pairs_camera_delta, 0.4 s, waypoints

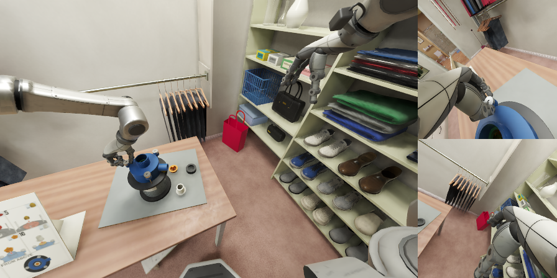R 261 -145 409, 0 74 68, -13 -67 73, 104, tips 9 -10 133, 25 112 135, 7 113 135, -11 113 131. L -351 96 590, 1 73 68, 99 -12 12, 16, tips 16 -33 134, 25 -66 135, 6 -66 135, -11 -43 70. Base. Camera 699, 0 -73 -68

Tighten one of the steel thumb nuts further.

R: position x=+0 y=+0 z=+0 rotation rx=+0.1 ry=+0.0 rz=+0.0 | L: position x=+1 y=+0 z=-2 rotation rx=+0.2 ry=+24.8 rz=+23.6 grip=-16 thumb thumb_x=+5 thumb_y=-42 thumb_z=-21 index index_x=-3 index_y=+19 index_z=-8 middle middle_x=-1 middle_y=+20 middle_z=-11 ring ring_x=+0 ring_y=+0 ring_z=-4 | base forward=+0 left=+0 turn_left=+0.0
